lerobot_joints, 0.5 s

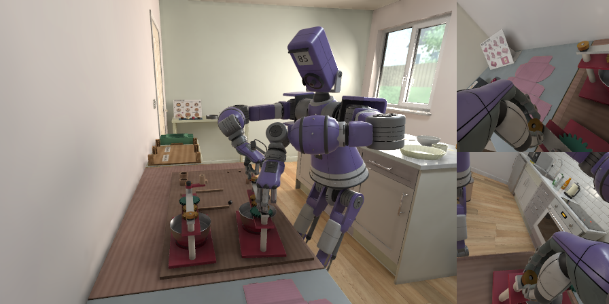R joints 105 12 -89 74 120 -73 -66, 446 88 181, 0 -1 -100, -54 84 -1, 20, tips 14 28 124, 24 63 126, 6 63 126, -10 40 65. L joints 113 56 -100 105 54 -88 97, 533 300 180, -1 1 -100, -71 -71 0, 18, tips 16 -30 124, 24 -62 126, 6 -64 125, -10 -40 63. Torso joints 488. Base. Camera 913 870 542, -40 -88 -28, -91 41 0
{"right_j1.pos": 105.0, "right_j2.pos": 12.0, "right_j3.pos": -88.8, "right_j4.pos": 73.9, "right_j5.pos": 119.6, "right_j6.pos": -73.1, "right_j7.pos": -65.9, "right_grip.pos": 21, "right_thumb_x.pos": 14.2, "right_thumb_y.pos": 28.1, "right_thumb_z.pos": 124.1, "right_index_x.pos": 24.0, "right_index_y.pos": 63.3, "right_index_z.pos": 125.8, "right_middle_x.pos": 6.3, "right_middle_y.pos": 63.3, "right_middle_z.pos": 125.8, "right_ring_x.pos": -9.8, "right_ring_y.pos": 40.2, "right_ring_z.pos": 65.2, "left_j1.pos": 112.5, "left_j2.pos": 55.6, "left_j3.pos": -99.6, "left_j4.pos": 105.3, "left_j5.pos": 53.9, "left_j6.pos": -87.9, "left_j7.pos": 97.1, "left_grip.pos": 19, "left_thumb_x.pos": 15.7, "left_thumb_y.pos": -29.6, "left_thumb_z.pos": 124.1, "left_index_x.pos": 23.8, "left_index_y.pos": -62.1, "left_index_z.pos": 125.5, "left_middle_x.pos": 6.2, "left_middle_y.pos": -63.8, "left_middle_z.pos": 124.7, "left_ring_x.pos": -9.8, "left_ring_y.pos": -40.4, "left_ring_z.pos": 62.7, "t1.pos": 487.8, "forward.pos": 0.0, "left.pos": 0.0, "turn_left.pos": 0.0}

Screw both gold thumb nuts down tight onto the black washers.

{"right_j1.pos": 119.0, "right_j2.pos": 21.9, "right_j3.pos": -106.6, "right_j4.pos": 102.0, "right_j5.pos": 91.3, "right_j6.pos": -39.2, "right_j7.pos": 9.7, "right_grip.pos": 5, "right_thumb_x.pos": 16.7, "right_thumb_y.pos": 43.4, "right_thumb_z.pos": 120.1, "right_index_x.pos": 22.2, "right_index_y.pos": 53.6, "right_index_z.pos": 122.6, "right_middle_x.pos": 6.2, "right_middle_y.pos": 55.1, "right_middle_z.pos": 122.3, "right_ring_x.pos": -9.8, "right_ring_y.pos": 40.2, "right_ring_z.pos": 59.0, "left_j1.pos": 111.8, "left_j2.pos": 69.1, "left_j3.pos": -98.1, "left_j4.pos": 105.6, "left_j5.pos": 67.9, "left_j6.pos": -53.9, "left_j7.pos": 38.2, "left_grip.pos": 4, "left_thumb_x.pos": 16.4, "left_thumb_y.pos": -44.4, "left_thumb_z.pos": 119.6, "left_index_x.pos": 22.3, "left_index_y.pos": -53.5, "left_index_z.pos": 123.0, "left_middle_x.pos": 6.0, "left_middle_y.pos": -57.6, "left_middle_z.pos": 122.4, "left_ring_x.pos": -9.8, "left_ring_y.pos": -41.5, "left_ring_z.pos": 57.0, "t1.pos": 486.8, "forward.pos": -0.1, "left.pos": -0.1, "turn_left.pos": 0.0}
